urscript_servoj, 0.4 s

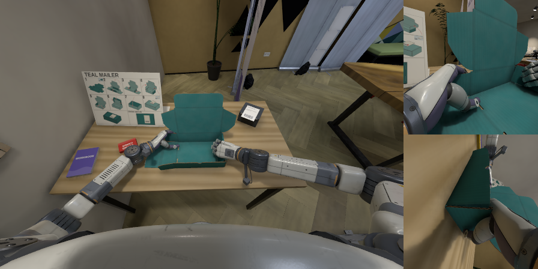R joints 45 53 -86 114 -2 -21 6, 495 -97 807, 72 6 -69, 3 99 12, 24, tips 16 27 124, 21 67 125, 4 65 124, -12 65 122, -28 67 109. L joints 11 38 -32 88 129 -24 -51, 548 130 807, 17 -81 -56, -87 14 -47, 42, tips 16 -18 124, 21 -75 126, 4 -75 125, -13 -75 121, -28 -77 109. Torso joints 696. Base. Head 0 52. Camera 123 0 1401, 62 0 -79, 0 -100 0
servoj([0.7893, 0.9279, -1.4989, 1.9983, -0.0320, -0.3636, 0.1106]) # right
rq_move(190) # right
set_thumb([0.016, 0.027, 0.124]) # right
set_index([0.021, 0.067, 0.125]) # right
set_middle([0.004, 0.065, 0.124]) # right
set_ring([-0.012, 0.065, 0.122]) # right
set_little([-0.028, 0.067, 0.109]) # right
servoj([0.2006, 0.6570, -0.5611, 1.5281, 2.2535, -0.4152, -0.8878]) # left
rq_move(144) # left
set_thumb([0.016, -0.018, 0.124]) # left
set_index([0.021, -0.075, 0.126]) # left
set_middle([0.004, -0.075, 0.125]) # left
set_ring([-0.013, -0.075, 0.121]) # left
set_little([-0.028, -0.077, 0.109]) # left
set_torso([0.696])
set_base([0.000, 0.000, 0.0000])
set_head([0.0006, 0.9069])

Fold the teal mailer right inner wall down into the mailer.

servoj([0.7219, 0.9068, -1.4545, 1.9471, -0.1123, -0.3106, 0.1270]) # right
rq_move(240) # right
set_thumb([0.017, 0.048, 0.117]) # right
set_index([0.021, 0.059, 0.122]) # right
set_middle([0.004, 0.062, 0.123]) # right
set_little([-0.028, 0.066, 0.109]) # right
servoj([0.2096, 0.6473, -0.5659, 1.5044, 2.2543, -0.4321, -0.8906]) # left
rq_move(131) # left
set_thumb([0.010, -0.013, 0.124]) # left
set_ring([-0.013, -0.076, 0.121]) # left
set_torso([0.695])
set_base([0.000, 0.000, 0.0002])
